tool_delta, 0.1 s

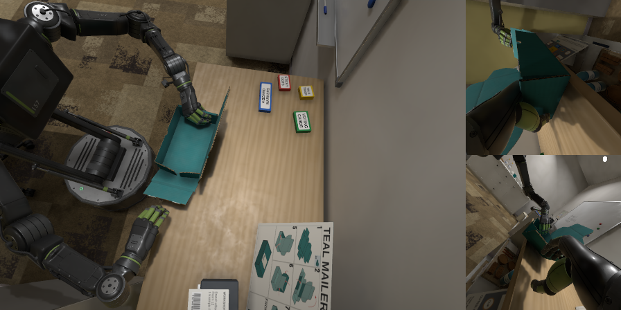R -210 825 101, 32 84 44, 8 -48 87, 59, tips 15 10 124, 21 84 125, 4 84 125, -13 84 122, -28 87 110. L -73 863 501, 72 67 -17, 23 1 97, 4, tips 14 -36 123, 22 -55 124, 4 -55 124, -13 -58 121, -28 -55 110. Base. Camera 1689, 4 93 37, 100 -4 0

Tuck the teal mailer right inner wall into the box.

R499500501500500500501t500500500i500500500m500500500r500500500l500500500 L512500511500500501496t503480493i499508496m500504498r500500500l501503499 B500500500
